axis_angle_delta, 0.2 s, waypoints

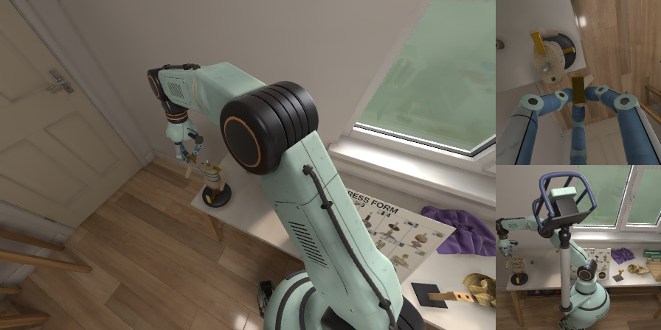R 468 375 327, -12 5 -99, -24 97 7, 14, tips 0 -14 147, 15 9 147, -12 7 146. Base. Camera 45 203 790, 61 -6 -79, -10 -99 0

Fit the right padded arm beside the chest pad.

position: 3.0 0.1 -2.9; rotation: 0.17 -0.02 0.98 8.6; gripper: 0.1; thumb: 0.1 1.5 -0.8; index: -1.9 -1.4 -1.2; middle: 1.7 -0.9 -1.1
base: 0.0 0.0 0.0
